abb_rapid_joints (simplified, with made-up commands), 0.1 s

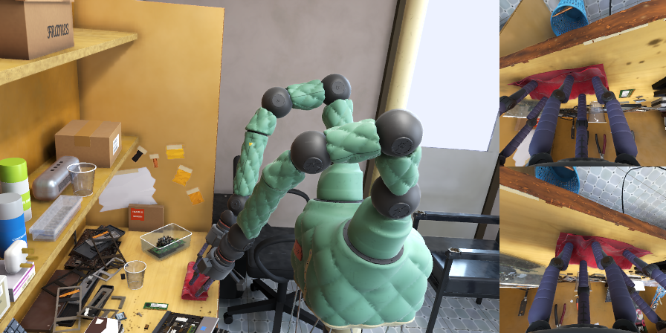R joints 9 7 85 75 -158 17 98, 463 -134 22, 46 12 -88, -65 72 -24, 37. L joints -12 18 88 59 -140 13 146, 482 -34 22, 43 -26 -86, 8 96 -25, 37. Torso joints 318. Camera 593 1061 829, -20 -92 -35, -98 18 8
T_ROB_R: MoveAbsJ [8.8,6.6,85.1,75.2,-157.5,17.2,97.6], v10, fine, tool0;
T_ROB_R: g_MoveTo 37.3;
T_ROB_L: MoveAbsJ [-12.4,18.5,87.6,59.3,-140.4,13.0,145.9], v10, fine, tool0;
T_ROB_L: g_MoveTo 36.6;
Set_torso [318.2];

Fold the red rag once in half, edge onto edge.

T_ROB_R: MoveAbsJ [9.7,6.6,84.5,75.3,-157.5,16.4,96.8], v40, fine, tool0;
T_ROB_R: g_MoveTo 38.1;
T_ROB_L: MoveAbsJ [-11.5,18.5,87.0,59.6,-140.4,12.6,145.1], v40, fine, tool0;
T_ROB_L: g_MoveTo 36.4;
